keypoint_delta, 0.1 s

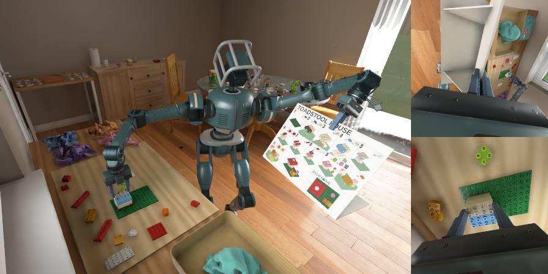R -361 743 767, 0 100 -1, 81 1 59, 57. L 519 398 793, -46 86 -21, -79 -50 -36, 3. Base. Camera 828, 2 50 87, 100 -3 0

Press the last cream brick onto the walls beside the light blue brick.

R500501500488500493512500511 L498499497502502503495497499
